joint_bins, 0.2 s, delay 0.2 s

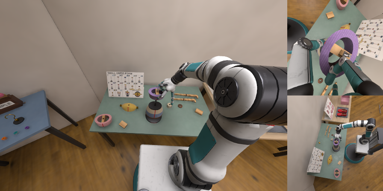R joints 5 7 116 35 61 -5, 517 88 357, 6 50 -87, 95 -29 -10, 137, tips 0 -54 146, -20 7 93, 33 48 155, -69 95 129, -112 -36 129. Torso joints 674. Base. Camera 19 191 897, 66 3 -75, 5 -100 0

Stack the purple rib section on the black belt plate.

128 142 133 137 113 113 198 128 128 128 128 128 128 128 128 128 128 128 128 128 128 128 128 128 128 128
